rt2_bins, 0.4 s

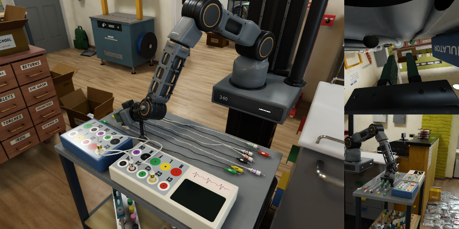R 502 -329 886, 1 -89 -46, 100 1 0, 21. Base. Camera 1004 283 1372, -69 -50 -53, -59 81 1

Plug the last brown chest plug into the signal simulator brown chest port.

0 127 152 128 128 129 117 198 128 128 128
